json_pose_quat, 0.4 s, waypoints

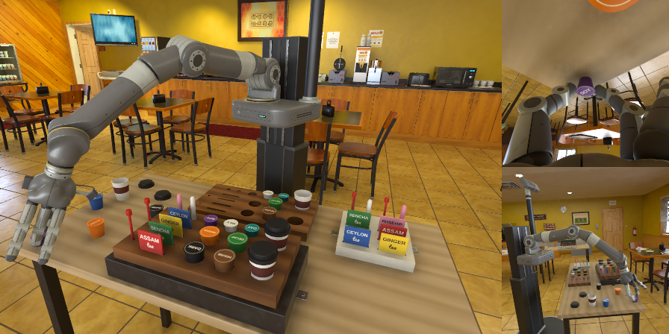R 889 -65 32, 37 -18 -91, 43 90 0, 32, tips 0 -29 176, 30 124 157, 0 26 178, -30 125 157. Base. Camera 1004 790 478, -69 -62 -36, -67 74 1
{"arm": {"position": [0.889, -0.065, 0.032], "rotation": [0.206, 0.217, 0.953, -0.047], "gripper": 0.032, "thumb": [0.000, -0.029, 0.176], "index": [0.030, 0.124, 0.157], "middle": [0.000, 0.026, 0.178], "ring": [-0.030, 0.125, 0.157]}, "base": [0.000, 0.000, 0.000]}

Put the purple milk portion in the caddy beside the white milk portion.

{"arm": {"position": [0.887, -0.064, 0.050], "rotation": [0.205, 0.221, 0.952, -0.048], "gripper": 0.016, "thumb": [0.000, -0.025, 0.175], "index": [0.030, 0.112, 0.167], "middle": [0.000, 0.020, 0.176], "ring": [-0.030, 0.116, 0.164]}}
